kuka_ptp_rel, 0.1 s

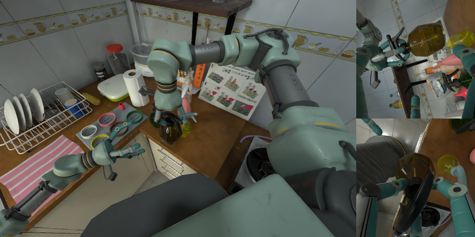R joints 100 35 -93 117 -116 107 -64, 425 -129 275, -1 0 -100, 37 -93 0, 32, tips 0 -23 145, 20 13 146, -21 14 147. L joints 32 43 -57 106 -44 41 82, 420 14 222, 7 -100 6, -15 -7 -99, 132, tips 0 74 147, 64 -37 146, -64 -37 147. Torso joints 500. Base. Head -22 49. Camera 99 -29 673, 61 -25 -75, -38 -92 0

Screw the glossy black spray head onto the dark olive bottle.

R: PTP_REL {A1 1.05, A2 -1.15, A3 -0.82, A4 -0.79, A5 1.16, A6 -0.73, A7 -8.03}
R: GRIP(16.8)
L: PTP_REL {A1 0.55, A2 -0.51, A3 -0.94, A4 0.32, A5 -1.26, A6 -1.73, A7 0.07}
L: GRIP(131.9)
